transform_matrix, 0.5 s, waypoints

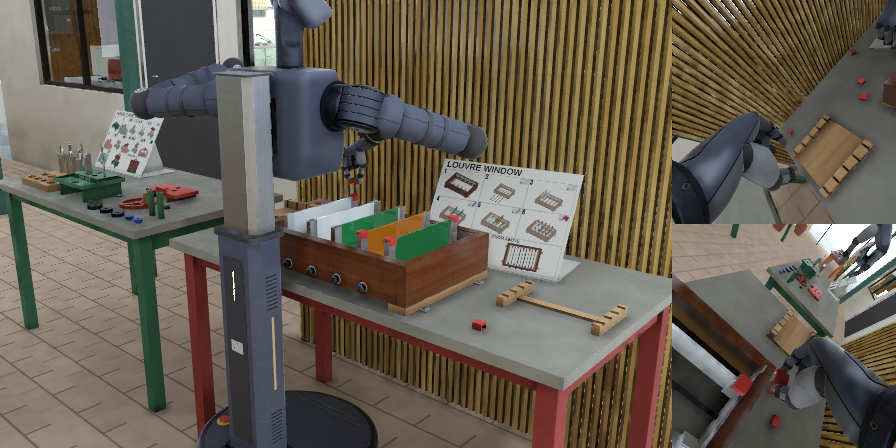R 362 54 203, 1 0 -100, -14 99 0, 8, tips 15 31 124, 15 62 125, 6 45 62, -10 42 56, -22 42 51. L 340 419 331, 0 0 -100, -95 30 0, 20, tips 15 -22 124, 15 -72 125, 6 -43 74, -10 -40 66, -21 -39 59. Base. Camera -1239 -1339 683, 71 65 -28, 67 -74 -1
right matrix: -0.990 -0.143 0.015 0.362 -0.143 0.990 0.005 0.054 -0.015 0.003 -1.000 0.203; gripper: 0.008; thumb: 0.015 0.031 0.124; index: 0.015 0.062 0.125; middle: 0.006 0.045 0.062; ring: -0.010 0.042 0.056; little: -0.022 0.042 0.051
left matrix: -0.298 -0.955 0.000 0.340 -0.955 0.298 -0.001 0.419 0.001 0.000 -1.000 0.331; gripper: 0.020; thumb: 0.015 -0.022 0.124; index: 0.015 -0.072 0.125; middle: 0.006 -0.043 0.074; ring: -0.010 -0.040 0.066; little: -0.021 -0.039 0.059
base: 0.000 0.000 0.000

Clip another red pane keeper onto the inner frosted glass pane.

right matrix: -0.971 -0.237 0.000 0.328 -0.237 0.971 0.000 0.019 0.000 0.000 -1.000 0.216; gripper: 0.000; thumb: 0.019 0.065 0.108; index: 0.022 0.029 0.108; middle: 0.006 0.045 0.063; ring: -0.011 0.042 0.056; little: -0.022 0.042 0.050
left matrix: -0.302 -0.953 0.002 0.340 -0.953 0.302 -0.004 0.420 0.004 -0.004 -1.000 0.331; gripper: 0.021; middle: 0.006 -0.043 0.075
base: 0.000 0.000 -0.001
